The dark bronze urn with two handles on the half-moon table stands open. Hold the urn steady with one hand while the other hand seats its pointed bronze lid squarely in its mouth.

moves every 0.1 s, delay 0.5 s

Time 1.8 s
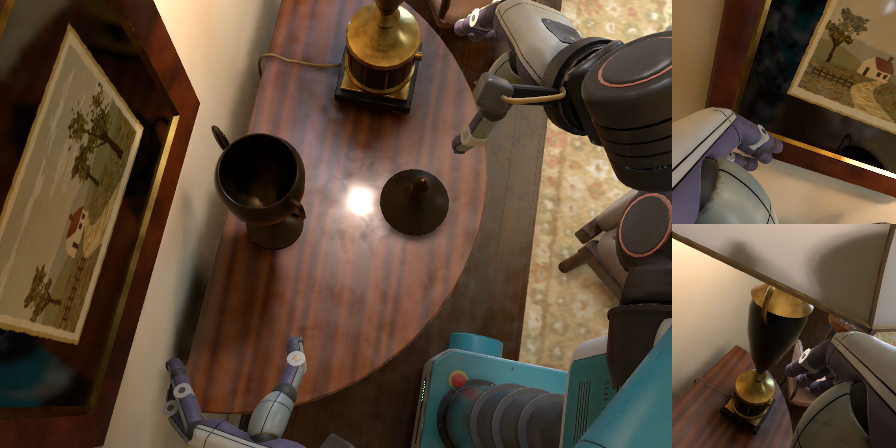C574 R527629320465593503509500600093t515490622i521603619m504605623r487605619l472601598e610584338 L474651260490553584598492517093t515510622i521397619m504395623r487394619l472399598e488668156

hold
R507499497500499499500t500504500i500497501m500496500r500496500l500498501 L500506504501501500500
R518499493500498498500t500507500i500494502m500493500r500493500l500495503 L500515510502502501500
R530499491499496496500t500510500i500491503m500490500r500490500l500493504 L500526515503502501500
R541500492497494494500t500510500i500490503m500489500r500490500l500493503 L501536520505503501500
R544502497493493494500t500511500i500490502m500489500r500490500l501493503 L502543524506504502500
R540505504488491496500t500511500i500490501m500489500r500490500l501493503e531549525 L503546525507504503500e517538503
R532506511486489499500t500510500i500490501m500494500r500490500l500494502e529557525 L502547525507504503500
R524505514486488502500i500495500m500495500r500496500l500497501e520561526 L501547524507504502500
R515505515488489504500t500499500i500498500m500498500r500497500l500496501e505560528 L500543522507503502500
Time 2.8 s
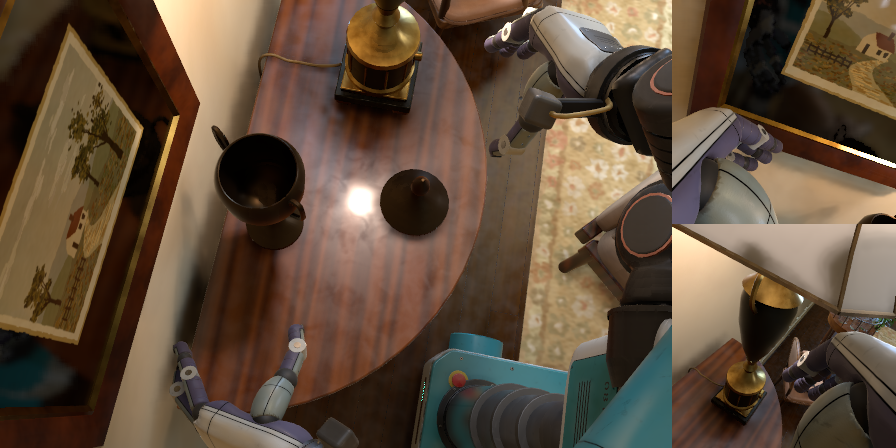C574 R537629317469595501504501600082t515499622i521596621m504596623r488596620l472595602e615587339 L474660265492550586599492514093t515510622i521397619m504395623r487394619l472399598e490674158

R510506515490490505500t501515498i499490500m500493499l500496501e497556525 L499539519506503502500
R508506516492490505500t500497500i500499500m500498500l500501500e501550515 L499535517505503502500
R507506516493491506500t500498500l500500501e511544503 L499529515505502502500
R506507516493491508500t500495500l500499500e521539490 L498525513504502502500
R505510518493490509500e531538479 L497522512503502501500
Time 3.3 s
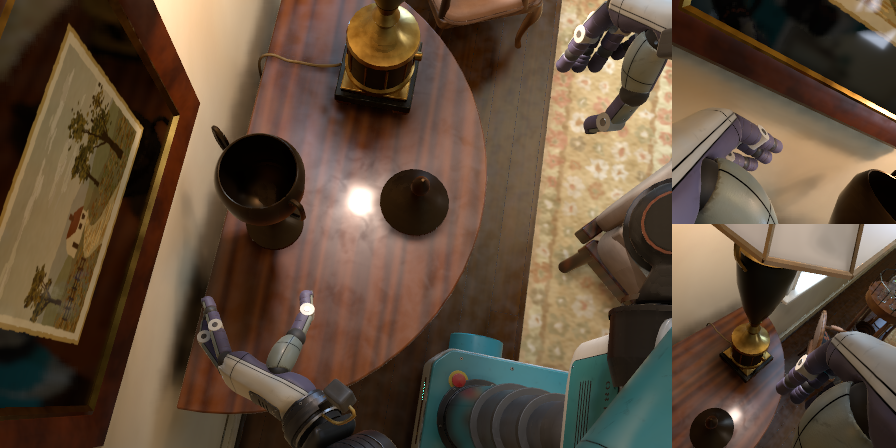C574 R555632320472592474485523596055t515513622i521582623m504584623r488583620l472587605e630615352 L475685279497538592600495505093t515510622i521397619m504395623r487394619l472399598e499695160

R505514522493490510500e534539472 L497518510503501501500
R505518525493489512500e526544474 L498513506502501501500e507507504
R503522526494489513500 L499505503e503503502
R499528526495489513500 L499501501
R496533525496489514500
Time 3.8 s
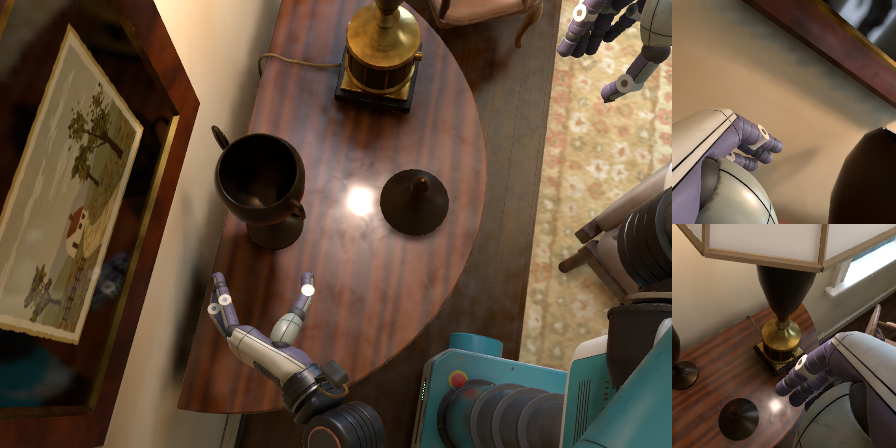C574 R559635329468583454463534586052t515514622i521581623m504581623r488582620l472584606e634642357 L474702288501530595600499500093t515510622i521397619m504395623r487394619l472398598e509708163

R494539523496490514500
R490545521497490513500e496544480
R486548517498490513500e491542482
R483550511499491512500e493533482
R483546506500492510500e507507484
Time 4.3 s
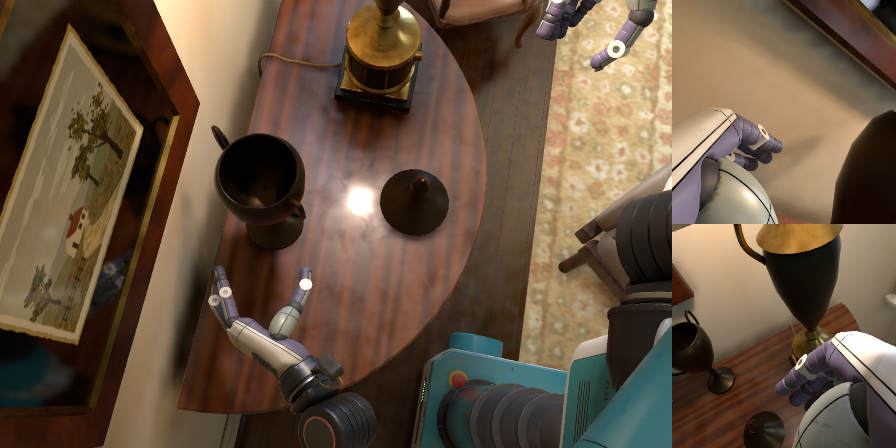C574 R559647342463567436437533571052t515514622i521581623m504581623r488582620l472583606e646667344 L473707291502528596600500498093t515510622i521397619m504395623r487394619l472398598e511711166

R485539501501494507500e518482489
R487534499501495505500e514482495
R486534497501495505500e506488500
R481539493501494506500e503489504
R480541489502493506500e499488510
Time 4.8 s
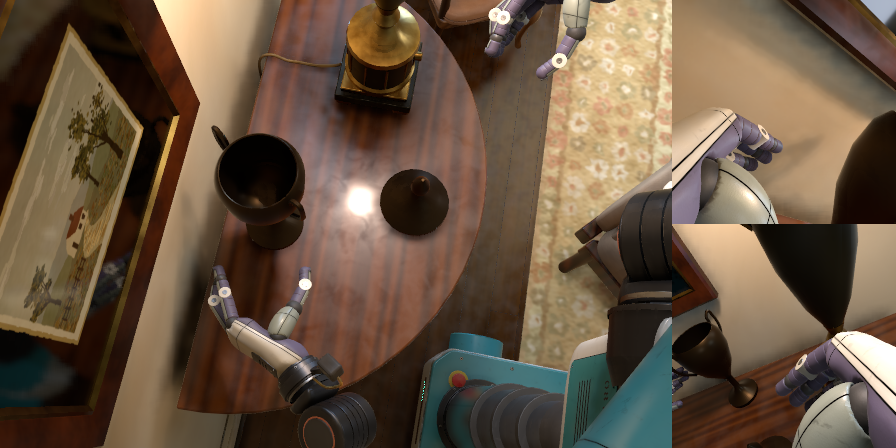C574 R551672351461553425418518555052t515514622i521581623m504581623r488582620l472583606e644690333 L473707291501528596600500498093t515510622i521397619m504395623r487394619l472398598e511711166

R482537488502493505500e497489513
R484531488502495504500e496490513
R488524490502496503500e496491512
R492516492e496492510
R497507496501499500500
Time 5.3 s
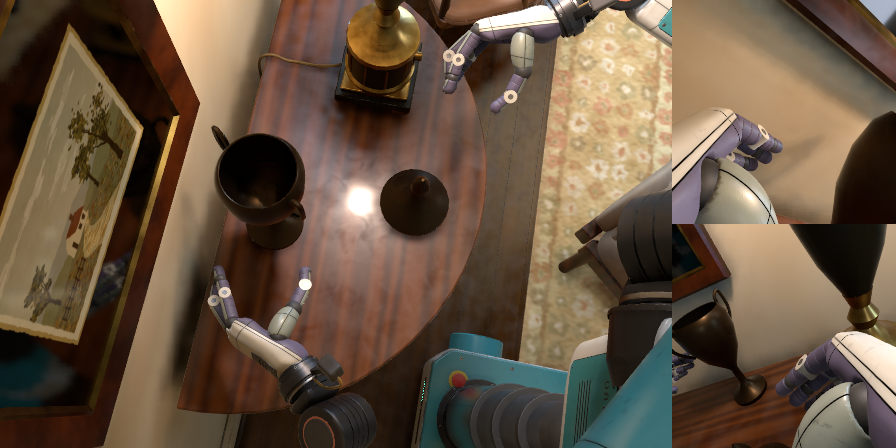C574 R542693348464549421411507544052t515514622i521581623m504581623r488582620l472583606e649683332 L473706290501528596600500498093t515510622i521397619m504395623r487394619l472398598e511711166

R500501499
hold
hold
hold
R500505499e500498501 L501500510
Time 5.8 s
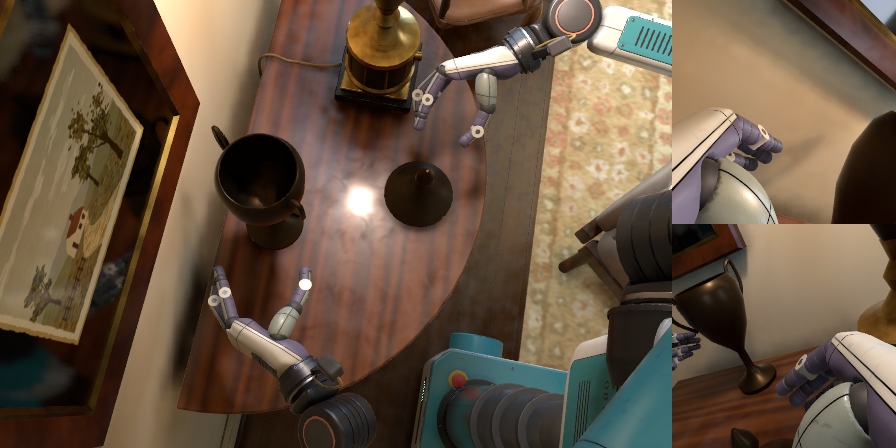C574 R535707343468549419407500537052t515514622i521581623m504581623r488582620l472583606e647678338 L473707291501528596600500498093t515510622i521397619m504395623r487394619l472398598e511711166

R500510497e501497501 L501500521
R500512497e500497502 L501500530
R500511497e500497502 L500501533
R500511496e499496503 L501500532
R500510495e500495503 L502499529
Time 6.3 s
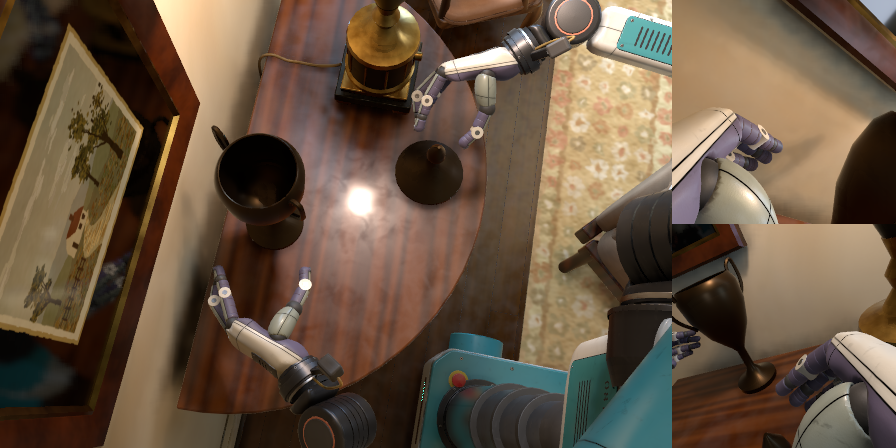C574 R535707343468550419407500537052t515514622i521581623m504581623r488582620l472583606e647678339 L473707291501528596600500499093t515510622i521397619m504395623r487394619l472398598e511711166

R500507495e500495503 L502500524
R499505495e500496502 L500501520
R499504495e500496502 L500500515
R499503496 L501499510
R499501498 L500499505
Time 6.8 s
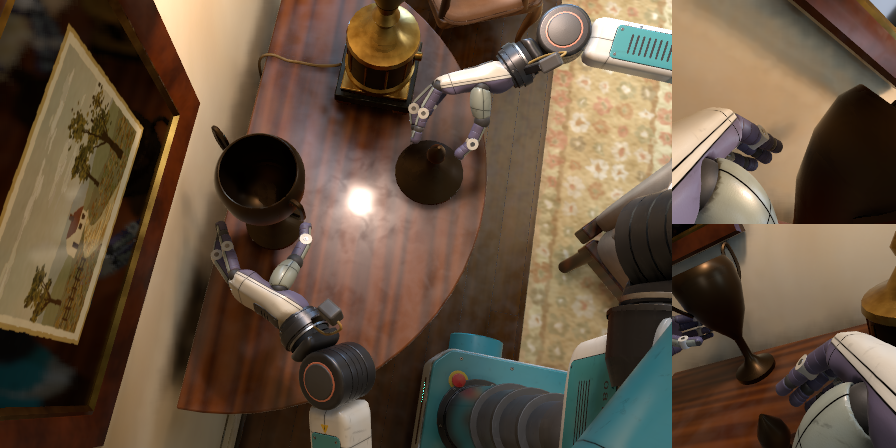C574 R535714341468550419407500536052t515514622i521581623m504581623r488582620l472583606e646676340 L473707307501528596600500498093t515510622i521397619m504395623r487394619l472398598e509714181

L500499501
hold
hold
hold
hold
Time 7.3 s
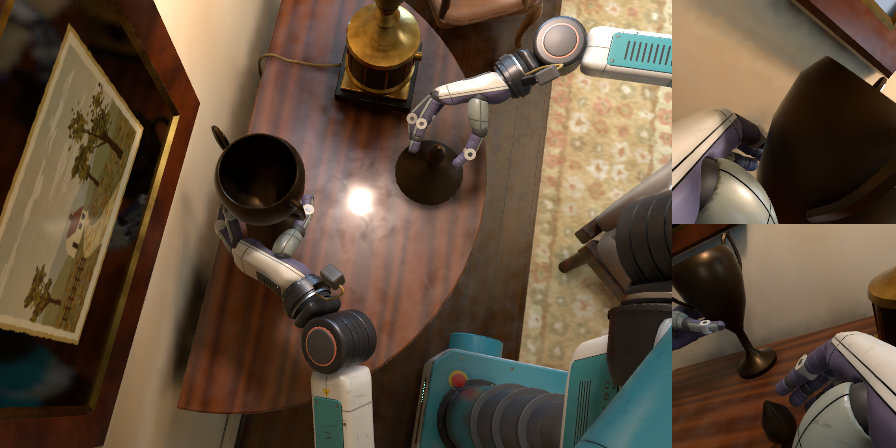C574 R534716339468550419407500537052t515514622i521581623m504581623r488582620l472583606e646674341 L474707317502528596600500498093t515510622i521397619m504395623r487394619l472398598e509714191

hold
L500499498
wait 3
R501500501
R503500502 L500500500
R502500502
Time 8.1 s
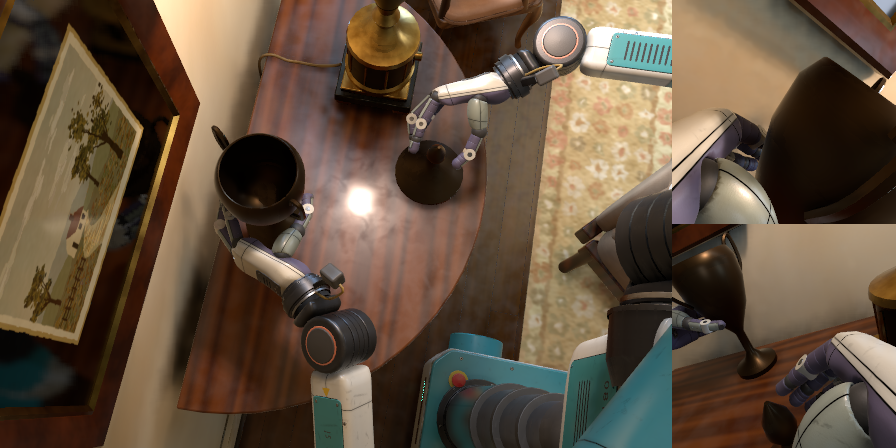C574 R534716338468550419407500537052t515514622i521581623m504581623r488582620l472583606e646674341 L473707316501528596600500498093t515510622i521397619m504395623r487394619l472398598e509715192

hold
hold
hold
R499500500 L499500500
hold
Rt500502500i500498500m500496500r500497500l500503499 L500499499t500497500i500503501m500503500r500504500l500502501
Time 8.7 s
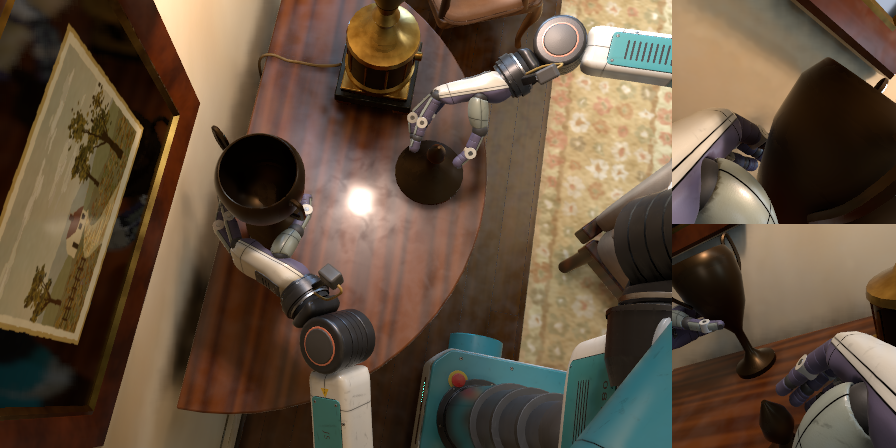C574 R535717339468550419407500537052t515514622i521581623m504581623r488582620l472583606e646674341 L473707316502528596600500498093t515510622i521397619m504395623r487394619l472398598e509715191

R500499499t500504500i500496500m500495500r500495500l500502500 Lt500493500i500506502m500507500r500507500l500505503
Rm500495500r500495500l500502500 Lt500490500i500509503m500510500r500509500l500507503
R501500500i500496500m500495500r500495500 L501500501t500490500i500510503m500511500r500510500l500507503
Rt500502500i500495500m500495500r500494500l500498501 Lt500490500i500510502m500511500r500510500l501506503
Ri500494500m500495500r500494500l500496501 Lt500489500i500499500m500511500r500511500l500503502
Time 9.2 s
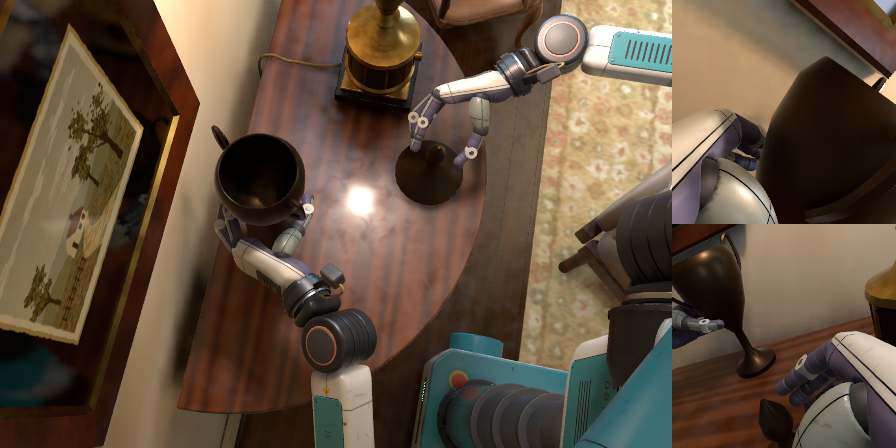C574 R535717339468550419407500537052t515514622i521581623m504581623r488582620l472583606e646675341 L473707316501528596600500498093t515510622i521397619m504395623r487394619l472398598e509715192

Rt499502500i500494500m500495500r500494500l500495501 L501499500t500496500i500501500m500499500r500504500l500504502
Rt499503500i500494500m500495500r500494500 Li500504501m500497500
R500499500t500504500i500494500m500495500r500494500 Lt501494501i500509502m500498500
Rt500504500i500494500m500495500r500494500l500499500 Lt502492500m500501500
Rt500504500i500493499m500495500r500494500l501496501 Lt502489500i500510502m500504500
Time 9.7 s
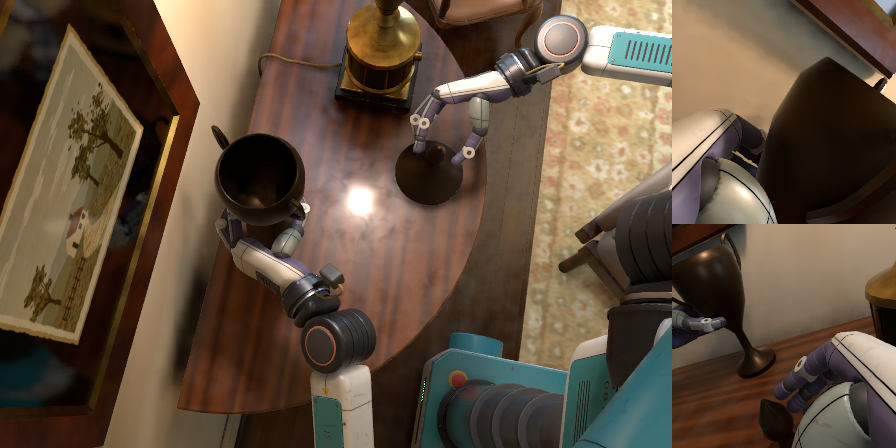C574 R535717339468550419407500537041t516518622i521575623m504573623r488574620l472585605e646674341 L473707316501528596600500499074t515497622i521407622m504409623r488408620l472407603e509715192

Rt500504500i500499500m500495500r500494500l501492501 Lt502488499r500503500l500503501
Rt500505500m500495500r500494500l500490501
Rt500501500i499500500m500499500l500491500 Li500510501
Rt500505499i500496499m500498499l500491500 Lm500501500
Rt501509497i500494499m500497498l500491500
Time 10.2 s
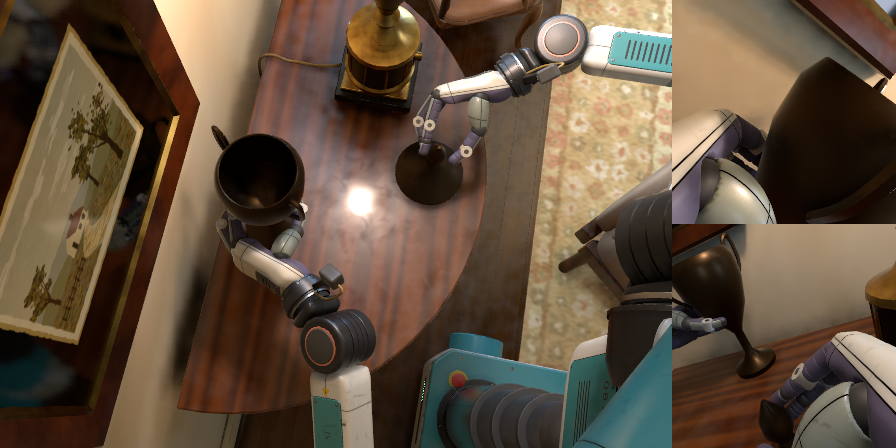C574 R535716339468550419407500537029t515522622i521566623m504565623r488565620l472580606e646674341 L473707316501528596600500499071t514495622i521407622m504410623r488412620l472411604e509715191

Rt501512497i500493499m500496498l500492500
Rt500507498i500496499
Rm500497499
hold
hold
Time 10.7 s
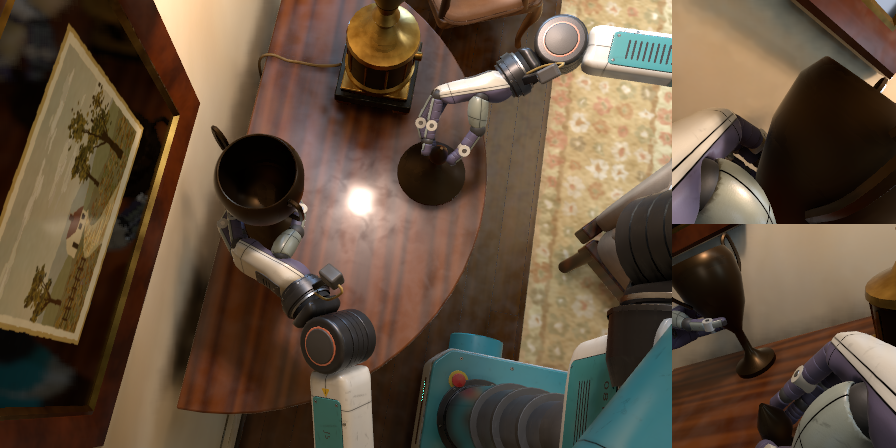C574 R535716339468550419407500537023t515525622i521564623m504562623r488557620l472567608e646674341 L473707316501528596600500499068t514494622i521408622m504413623r488414620l472414605e509715191

hold
hold
L501499500
Lt504490500r500502500
R501499500 L502498501
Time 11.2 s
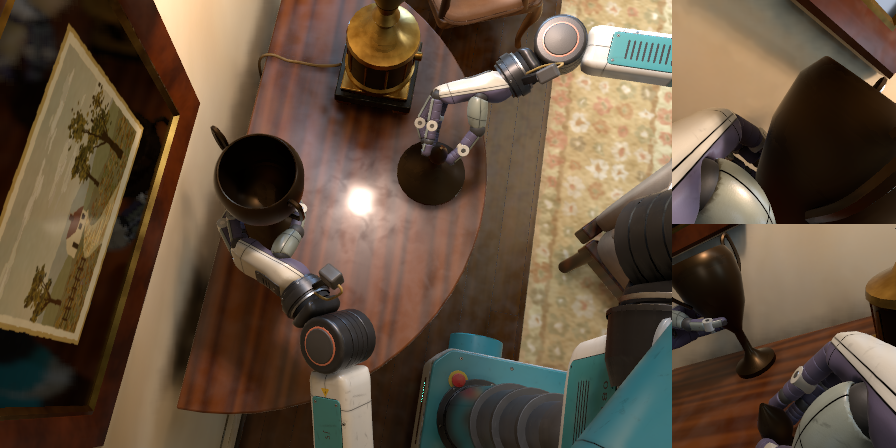C574 R535716339468550419407500537021t515526622i521562623m504561623r488557620l472559608e646674341 L473707316502528596600500498068t514493622i521408622m504413623r488414620l472414605e509715191

hold
hold
R501499500
hold
Rt501509498i499496499
Rt502515496i499492498m501495498
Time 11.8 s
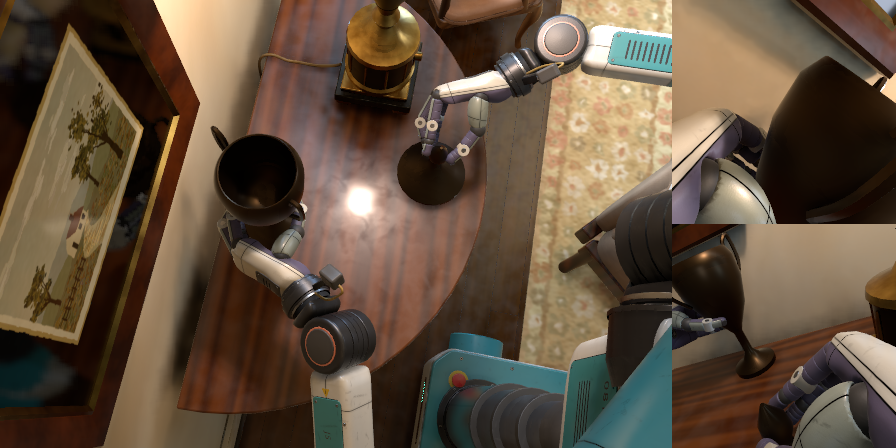C574 R535716339468550419407500537021t515526622i521562623m504561623r488557620l472559608e646674341 L473707316501528596600500499068t514493622i521408622m504413623r488415620l472414605e509715192

R500497499t502517495i499491498m501494498
R500490499t502518494i500489497m501492497l500499500
R499482499500499500500t502518495r500499500l500498500
R498473497500498500500t502517495
R497464495t502519494i499489497m500491497
R495457492499498500500t503522493i499488497
R492453490499498501500t503524491i499487496m500490496 L500499500t505489499
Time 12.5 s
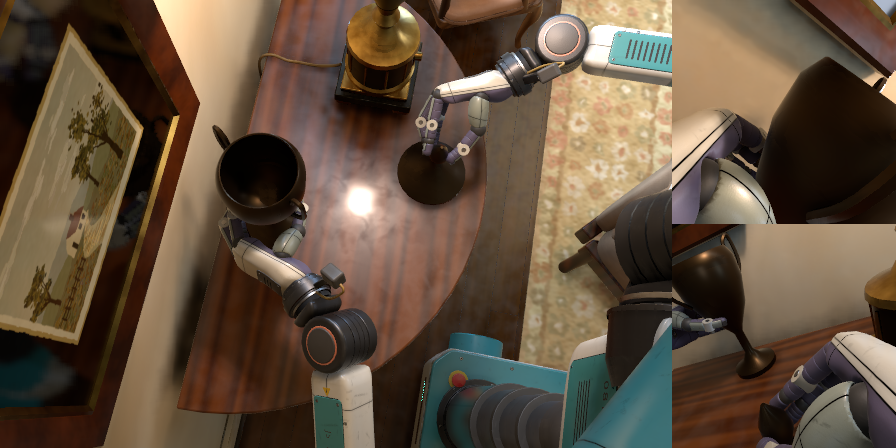C574 R535716339468550419407500537020t515527622i520563623m504562623r488557620l472559608e647674341 L474707316501528596600500498068t514494622i521408622m504414623r487415620l472414605e509715192

R490453487t503525491i499485496
R489453485500499500500
R487454484e492486512
R484456483
R480458482500502501500 L500499501
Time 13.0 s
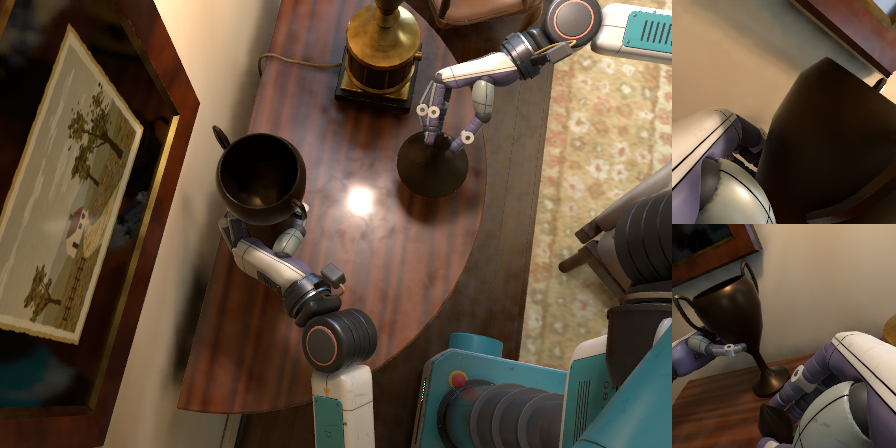C574 R533700337470550419406500534020t515527622i521562623m504561623r488556620l472557608e647667343 L474707316501528596600500498068t514494622i521408622m504414623r487415620l472414605e509715192

R477459481499503501500 L499498500
R473462481499504501500
R469466482500506500500
R465470484500508500500
R462474486499510500500e462478524 L500499499
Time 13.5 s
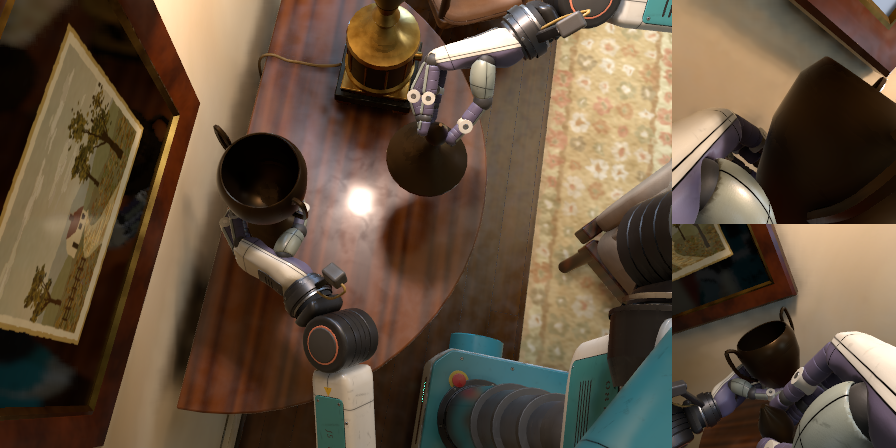C574 R527674329472550418406500533019t515527622i520561622m503561623r488556620l472557608e644658349 L474707317502528596600500498068t515494622i521409622m504414623r487415620l472414605e509715192

R458481490499511500500e454487525 L501499500
R455487494499513501500e447497524
R457493499499514501500e447509521 L500499500
R460498503499514501500
R466501505500513501500
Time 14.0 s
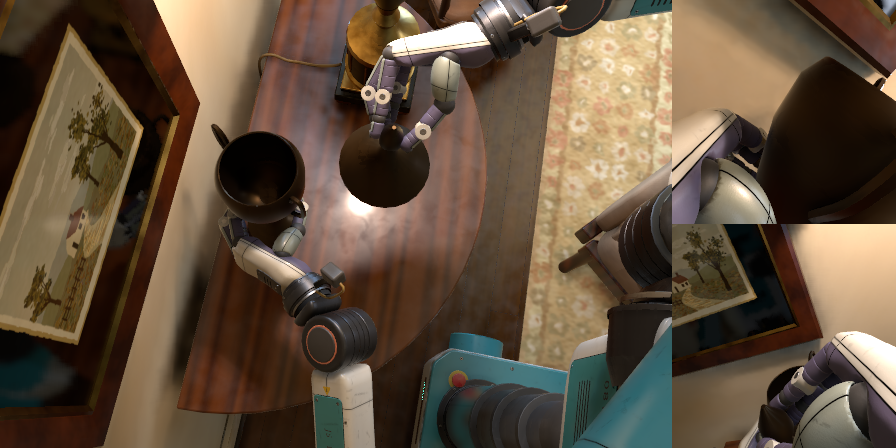C574 R510655319464551422409500542019t515527622i520561622m503561623r488556620l472557608e630643361 L474707317501528596600500498068t515494622i521409622m504414623r487415620l472414605e509715192

R472504506500511500500
R479504506500508500500
R486503504500506500500
R493501502
hold
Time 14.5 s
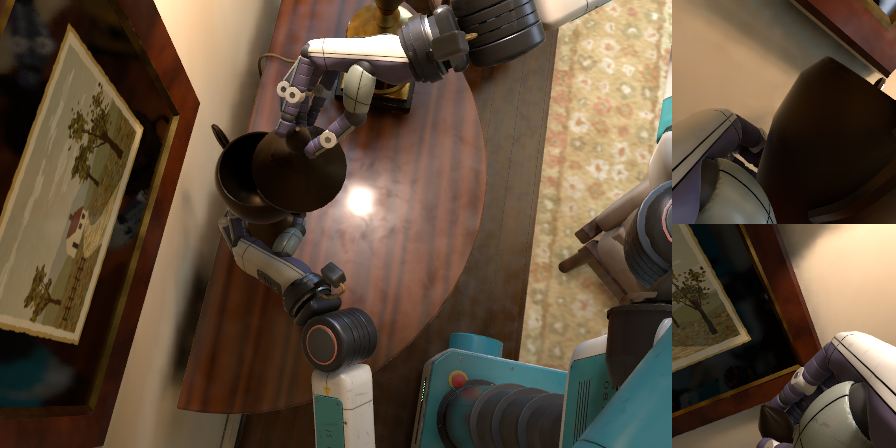C574 R486649316447550431421500561019t515527622i520561622m503561623r488556620l472557608e602643373 L474707317501528596600500498068t515494622i521409622m504414623r487415620l472414605e509715192

hold
Lt502489499i501508501
R502499500
hold
R500502501500500499500 L500498500
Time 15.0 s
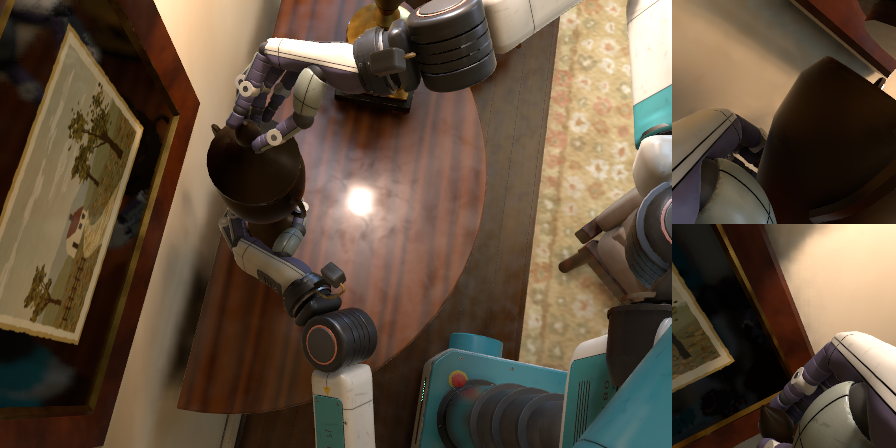C574 R475651319439549438429500571019t515527622i520561622m503561623r488556620l472557608e589647375 L474707317501528596600500498068t515494622i521409622m504414623r487415620l472414605e509715192

R499506502500500497500
R498509503499500496500
R498510503499500495500
R499510502500500496500
R499509500
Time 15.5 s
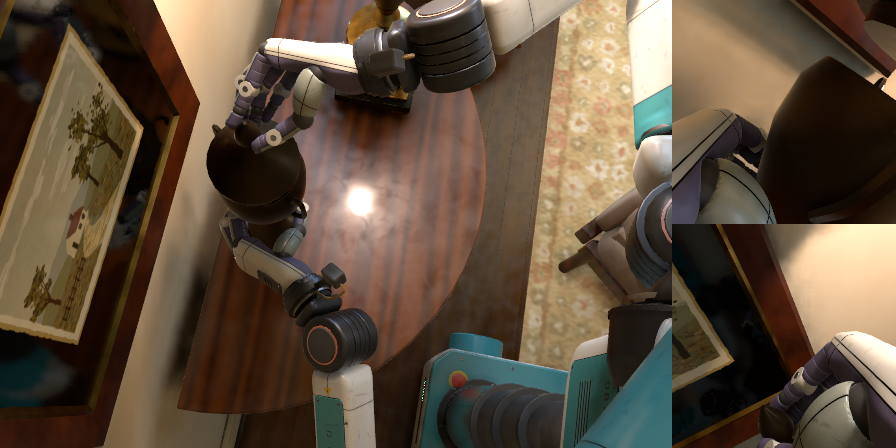C574 R475651319439550439429500571019t514527622i520561622m503561623r488556620l472557608e589647375 L474707317501528596600500498068t515494622i521409622m504414623r487415620l472414605e509715192

R500509499 L500499500
R501508499t503526490i500487497m501490496
R501506500
R501503500
R501502500
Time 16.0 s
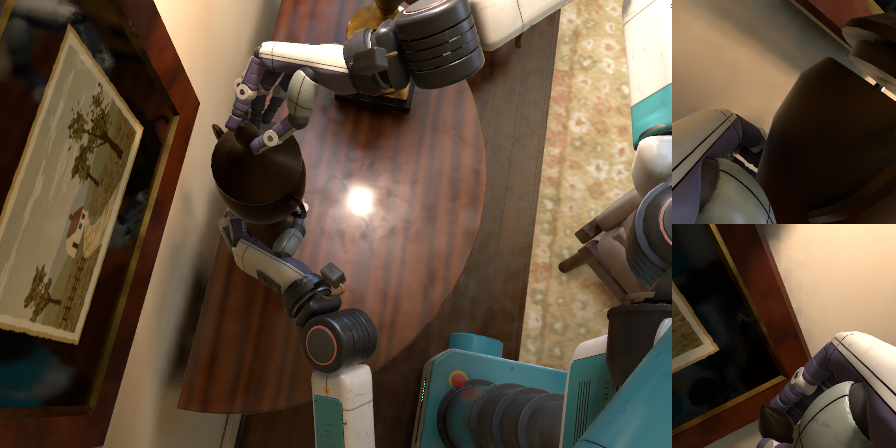C574 R474656320442553438430506571019t514527622i520561622m503561623r488556620l472557608e587648375 L474707316502528596600500498068t515494622i521409622m504414623r487415620l472414605e509715192

hold
hold
hold
Rt501514496i500494499m500495498
Rt499500500i500501500m500501500
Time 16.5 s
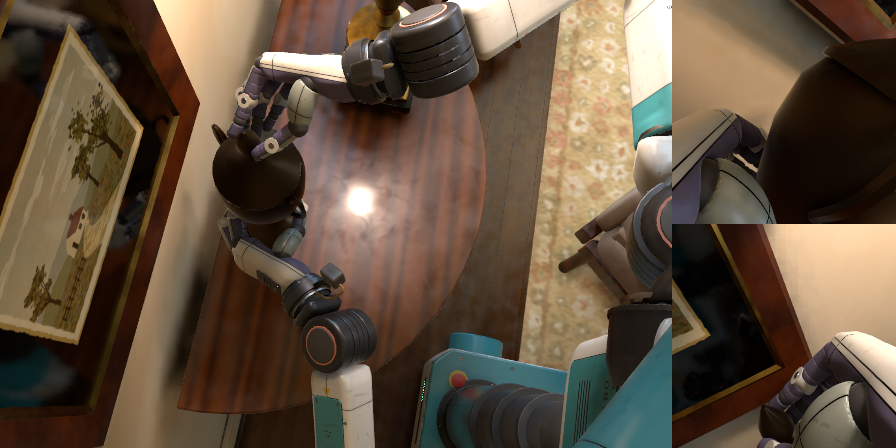C574 R474661320442553438430506571019t514527622i521561622m504561623r488556620l472557608e588649375 L473707316501528596600500498068t515494622i521409622m504414623r487415620l472414605e509715192

Rt500499500r500501500l500501500
Rm500501500 Lt504489499
Rt500500499i500501500m500501500r500502500l500502500
Rm500502500r500502500l500502500
Rt499497499i500506500m500505500r500505500l500506500
Rt500495500i500509500m500510500r500508499l500509500
Rt500492500i500511500m500512500r500512500l500515500
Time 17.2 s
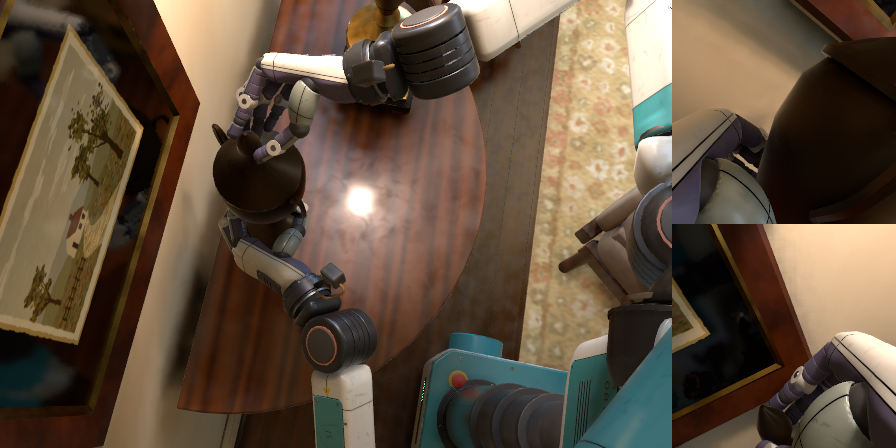C574 R474661320442553438430506571023t515524622i521562623m504562623r488556620l472558608e588648375 L474707316501528596600500498068t515494622i521409622m504414623r487415620l472414605e509715192

Rt500492500i500511499m500512499r500516500l500514499
R501499500i500508499m500508499l501511499
Rt500499500r500509500l500508499
R499500499l500504499
Rl500502500
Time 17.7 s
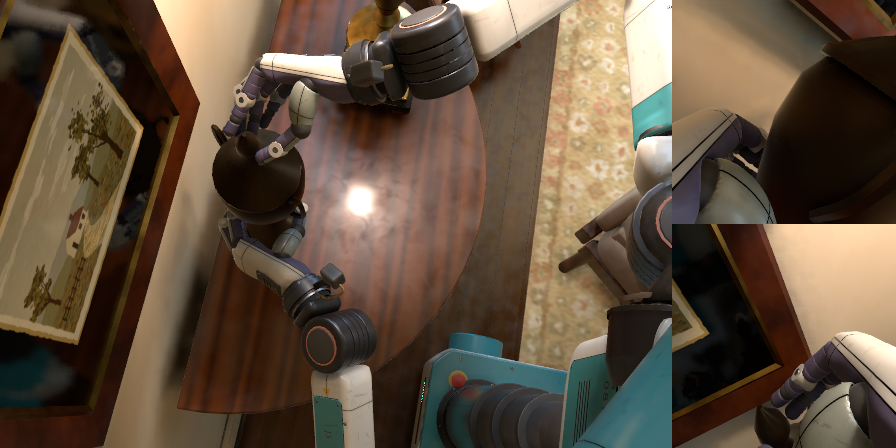C574 R474661320442554438430506571035t515520622i521570624m504570623r488564619l472566608e588649375 L473707316501528596600500498068t515494622i521409622m504414623r488415620l472414605e509715192

hold
hold
R508499507 Lt502494500i500504501r500501500
R517499516 Lt499500500i500499500r499500500
R526500522 L502498501t500501500m500499500r500499500l500499500
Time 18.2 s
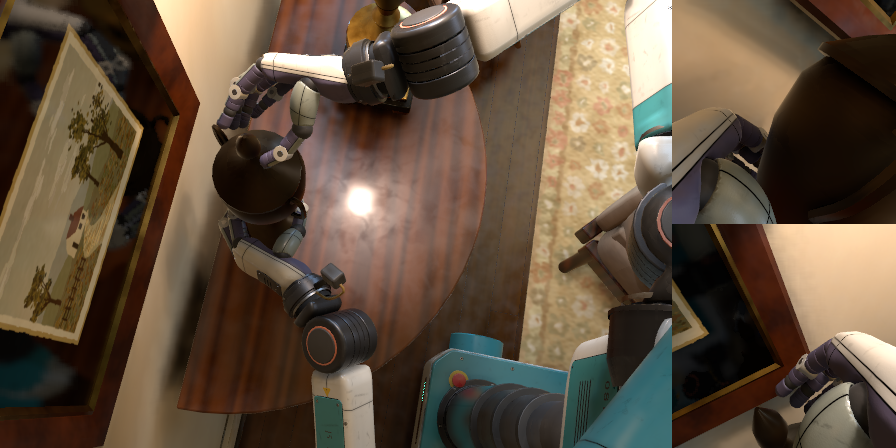C574 R474661320442553438430506571050t515515622i521580623m503580622r488580620l472581606e588649375 L474707316501528596600500498068t515494622i521409622m504414623r487415620l472414605e509715192

R531502523
R532504519 L501499501t502501500i501500500m500498500r501499500l500498499
R530504513 L501499499t502501500m500498500r500498500
R524504508 L501499491t502505500i501497499m500494500r500494500l500495498
R517503505 L500500480t501508500i501495499m500492500r500490500l500492497e498498480
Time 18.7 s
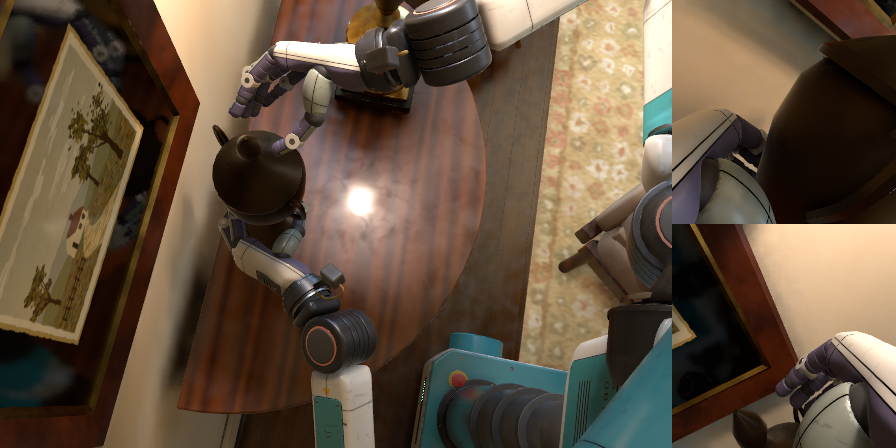C574 R479661325442553438430506571050t515515622i521580623m503580622r488580620l472582606e594646374 L473707316501528596600500498070t513495622i521406622m504414623r487415620l472414605e509715192

R509501502 L499501468t500510499i500494498m500490500r500489500l500492496e499497468
L499500461t500509500i500494498m500489500r500492500l500492496e502496461
L499500458t500507500m500491500r500491500l500493496e505495458
L500500459t500503500r500493500e506493458
L500499464e506492463
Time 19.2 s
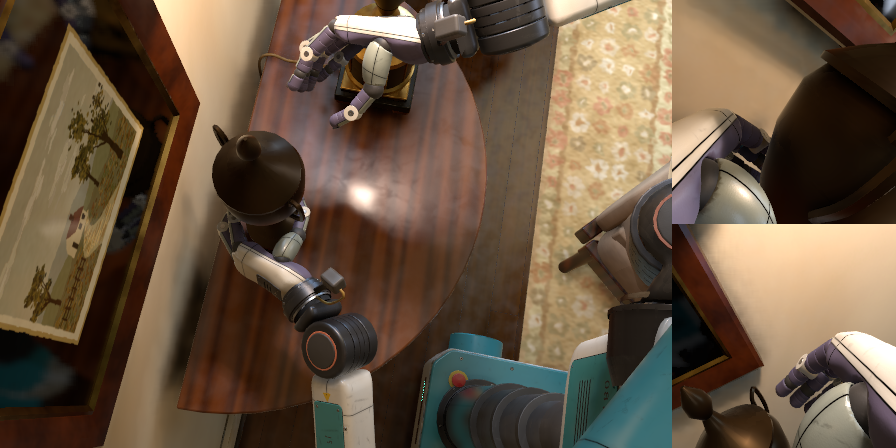C574 R494663333442553438430506571050t515515622i521580623m503580622r488580620l472582606e617637367 L474707314502527596600500498077t515499622i522404621m504409623r487410620l472410604e509715190

R500500500 L499500470e506492469
L500500478
L500499484l500501501
R500500501 L500500491
Ll500499500
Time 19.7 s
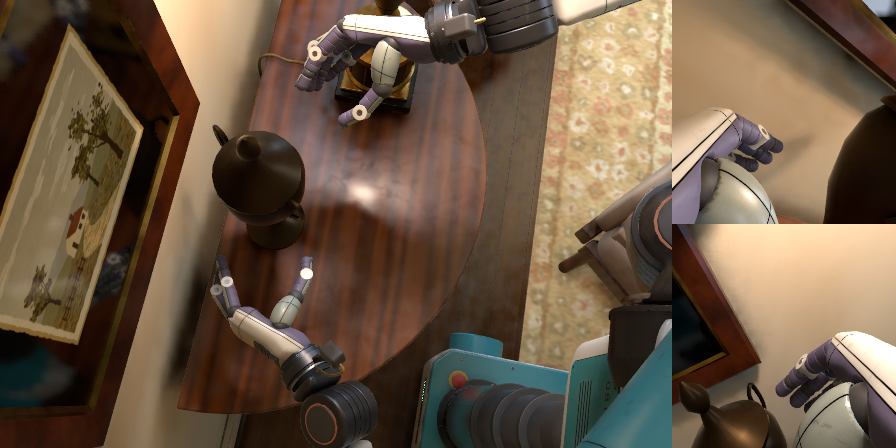C574 R495663333442553438429506571050t515515622i521580623m503580622r488580620l472582606e620635365 L473707292501528596600500499093t515510622i522397619m504396623r487395620l472399599e511712169

hold
L500499500
R500499499
hold
L499500500
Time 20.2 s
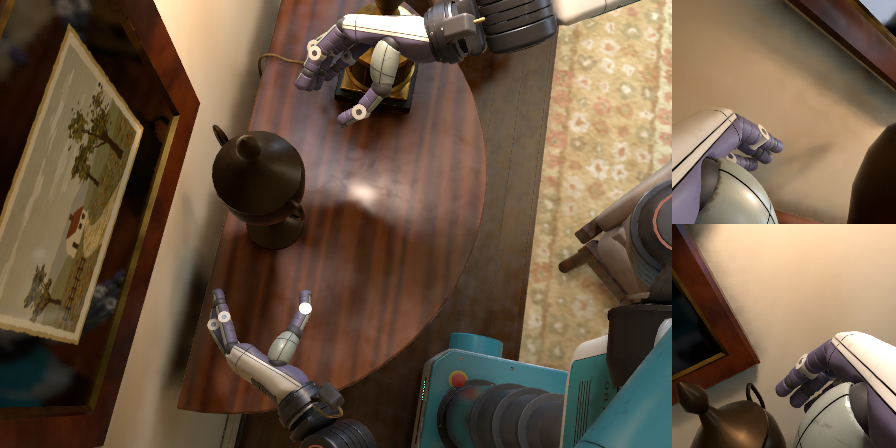C574 R495664333442553438430506571050t515515622i521580623m503580622r488580620l472582606e620635365 L473707283502528596600500498093t515510622i522397619m504395623r487394620l472399599e514709158

L499500499
hold
hold
hold
hold
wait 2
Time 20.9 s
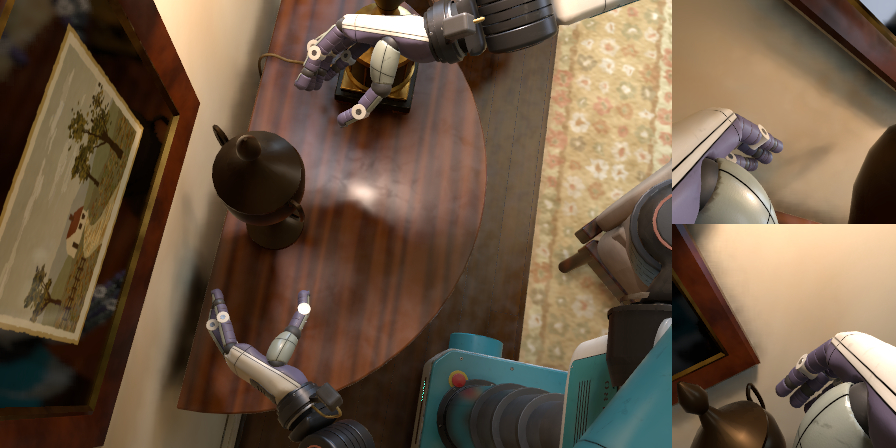C574 R495663333442553438430506571050t515515622i521580623m503580622r488580620l472582606e620635365 L473707283501528596600500498093t515510622i522397619m504395623r487394620l472398598e514709158

hold
hold
hold
hold
hold
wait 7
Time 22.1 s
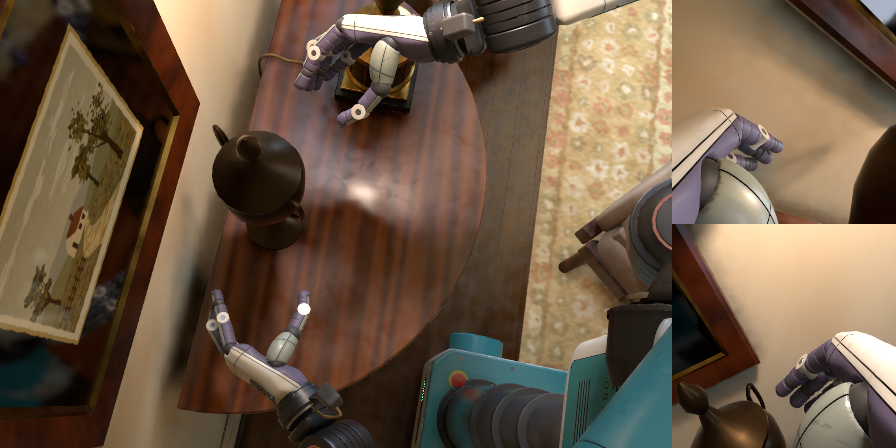C574 R495663333442553438430506571050t515515622i521580623m503580622r488580620l472582606e620635365 L473707283501528596600500498093t515510622i522397619m504395623r487394620l472398598e514709158

hold
hold
hold
hold
hold
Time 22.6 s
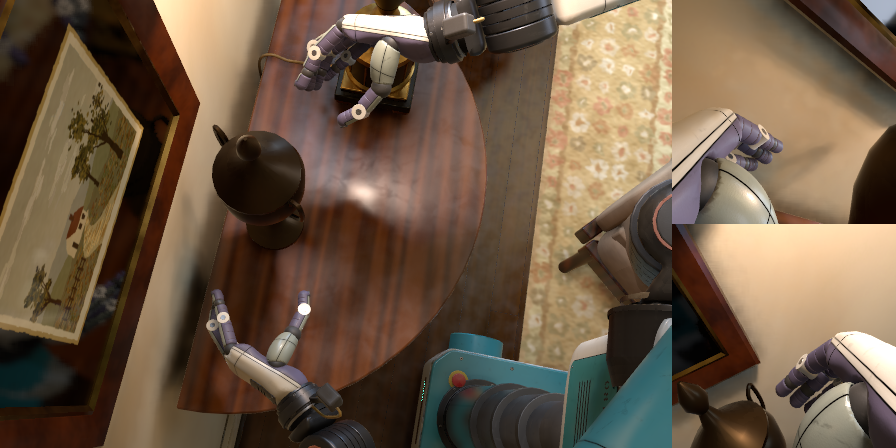C574 R495663333442553438430506571050t515515622i521580623m503580622r488580620l472582606e620635365 L473707283501528596600500498093t515510622i522397619m504395623r487394620l472398598e514709158

done
